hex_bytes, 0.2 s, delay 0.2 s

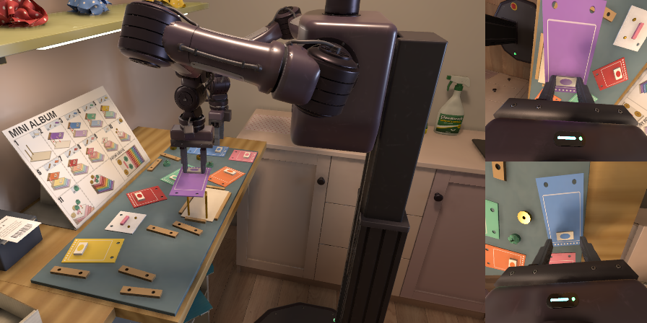R -78 554 1264, 0 100 0, 18 0 98, 54. L -125 488 909, 0 100 -1, -100 0 5, 39. Base. Camera 615, 1 46 89, 100 -2 0

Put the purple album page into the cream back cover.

8007FA7FD80080080081E7A37F58278167F687EBDE800800800
